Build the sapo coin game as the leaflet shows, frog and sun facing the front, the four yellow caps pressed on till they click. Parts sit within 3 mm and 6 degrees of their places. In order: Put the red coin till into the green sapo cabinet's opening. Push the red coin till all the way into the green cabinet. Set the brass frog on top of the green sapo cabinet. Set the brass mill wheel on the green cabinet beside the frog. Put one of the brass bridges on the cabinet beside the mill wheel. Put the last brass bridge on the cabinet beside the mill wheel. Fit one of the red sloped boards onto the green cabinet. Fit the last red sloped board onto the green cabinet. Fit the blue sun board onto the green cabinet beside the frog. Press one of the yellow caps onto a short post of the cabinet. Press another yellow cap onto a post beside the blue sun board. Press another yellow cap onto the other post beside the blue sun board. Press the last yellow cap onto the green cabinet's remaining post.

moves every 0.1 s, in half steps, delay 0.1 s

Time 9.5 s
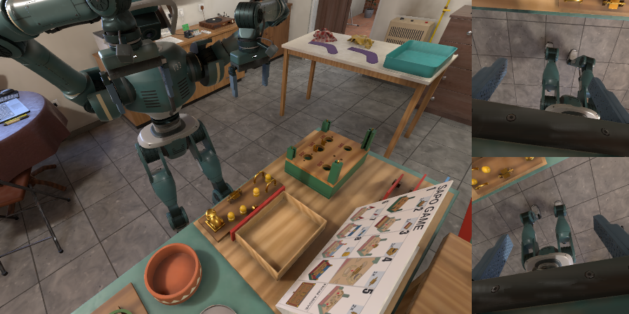C543 R442566377500600500415500447110e370525393 L507589432501600500415501447110e535547501

hold
hold
hold
hold
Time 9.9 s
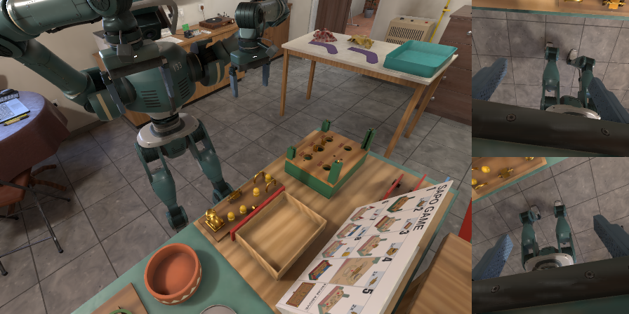C543 R443566378500600500415500447110e371525393 L507589432501600500415500447110e536547501

R476500495 L508518482498498498460
R451500490 L521538463495496497460
R427500483e433524482 L527556445495496495460
R411500478 L531566434492494493460
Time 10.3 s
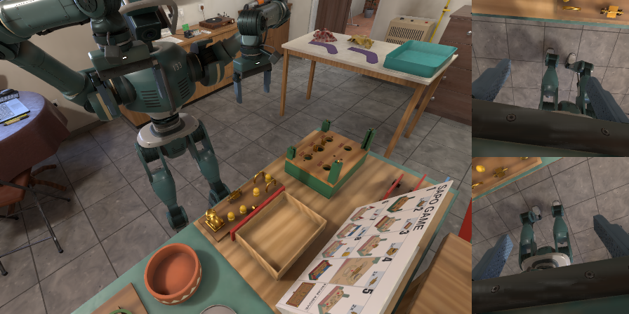C543 R433566376500600500415500447110e362527391 L511596425502600497416501445092e537548497

R407500477 L534570429492494493460
R406498479 L536570429492494493460e502512451
R406498479 L536572429490494494462e500512451
R403500478e426550489 L536572429490492494500
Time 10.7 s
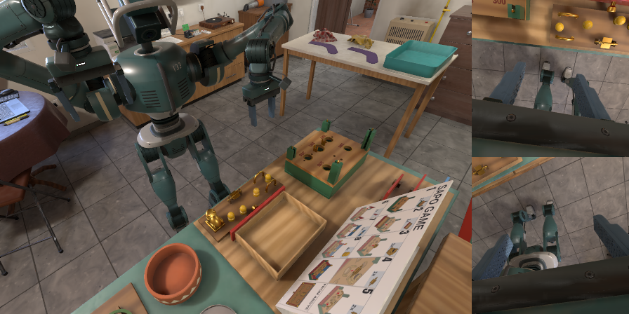C543 R413566371500600500415500447110e344534390 L518611410507599492419501442056e537552486

R405500477 L536570429490492494500
R411500478 L536570429490494494500
R427500485 L536570431492494493500
R446500489e466518511 L538570430492494493500
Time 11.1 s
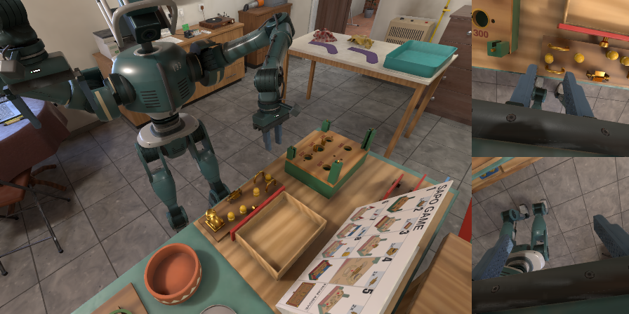C543 R393566367500600501415501447110e331545388 L526628393512598487422501437036e537558474

R472500494e482504512 L536570429490494494500
Re495498507 L534568431490494494500
L529556443492494493500
L522540458495496495500
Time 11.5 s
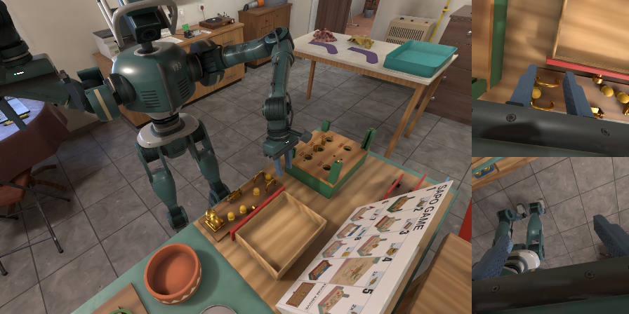C543 R391566366500600501415500447110e329545390 L532640381516597482425501434036e534566462

L511522477495498497500
hold
R500500500
hold
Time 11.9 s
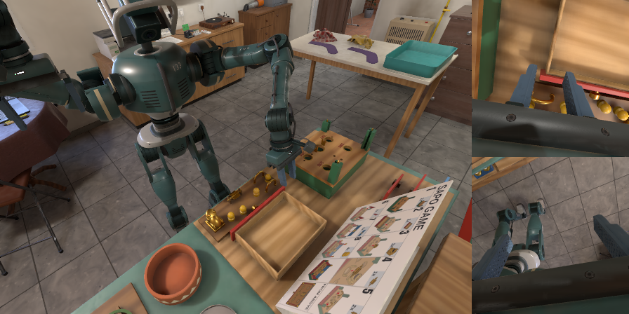C543 R391566366500600501415500447110e329545390 L534643378517597481426500433036e534568460

hold
hold
L508522490
L515546483e493524477
L518564478500502500500e492536473
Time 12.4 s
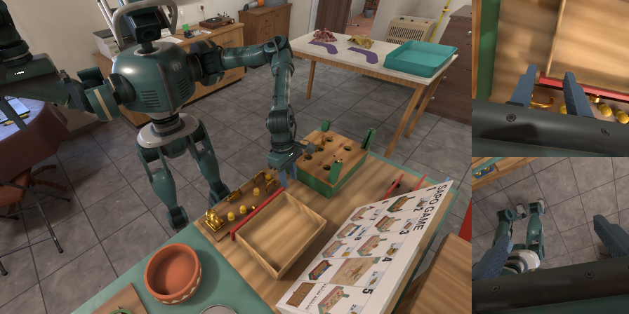C543 R391566366500600501415500447110e329545390 L536649375517597481425500433036e533570457

L518568478500502500500e490540472
L512566487
L503558495
L500550500
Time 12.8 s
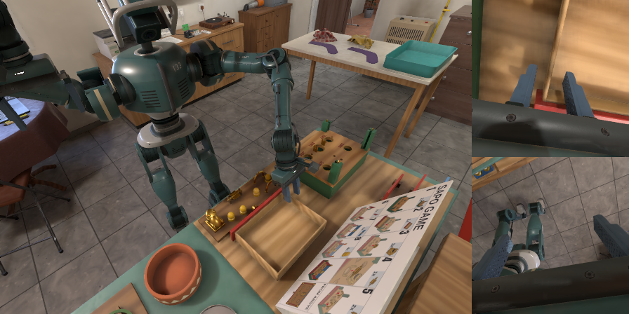C543 R391566366500600501415500447110e329545390 L537661373517597481425500434036e532579452

L500542500
L500526500
hold
hold
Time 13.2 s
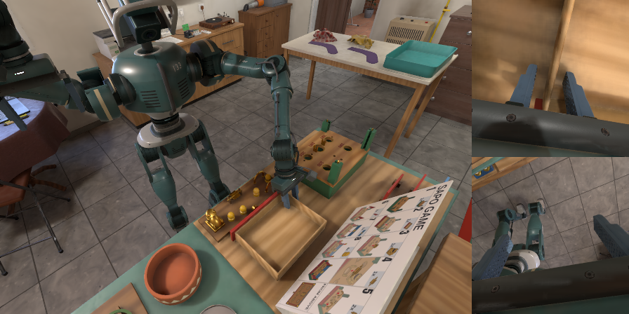C543 R391566366500600501415500447110e329545390 L537667373517597481425500434036e531582451

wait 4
L502500500
hold
hold
hold
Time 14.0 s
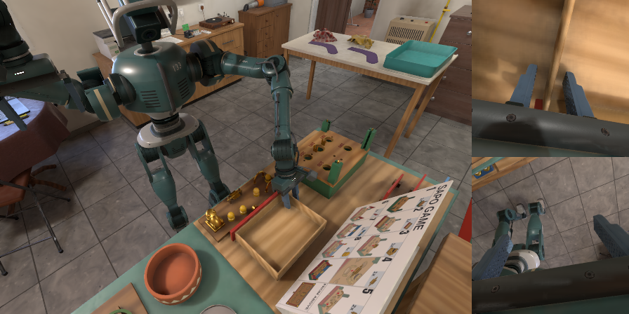C543 R391566366500600501415500447110e329545390 L538667373517597481425500434036e531582452

L500500500500500500464
hold
hold
hold
hold
